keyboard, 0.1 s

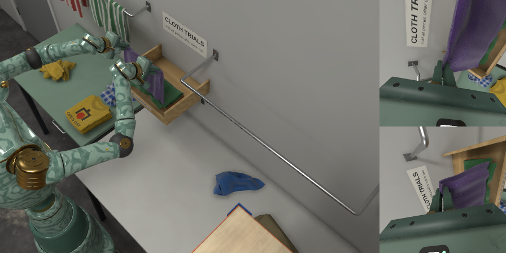R -131 1191 1143, 59 57 57, -40 82 -41, 5. L -275 1191 1291, 58 58 58, -41 82 -41, 5. Base. Camera 1776, 1 81 58, 100 -1 0

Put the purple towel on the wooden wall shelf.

R> d3 f5 w3 x1 L> d3 f5 w3 x1
